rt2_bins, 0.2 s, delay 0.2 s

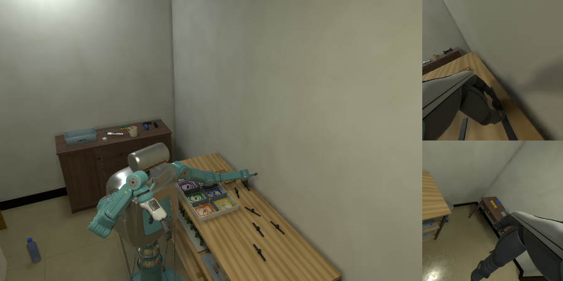R 505 -257 538, 0 0 -100, 100 0 0, 96, tips 15 -12 123, 21 106 124, 4 106 125. L 163 843 24, 14 31 -94, 91 -41 0, 21, tips 15 -22 125, 15 -71 125, 6 -43 75. Base. Camera 1244 -779 1406, -60 66 -46, 73 68 3

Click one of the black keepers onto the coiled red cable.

0 128 128 128 128 128 128 0 128 128 128 128 128 128 128 128 128 128 128 128 128 128 128 215 128 123 128 128 131 128 128 128 128 128 128 128
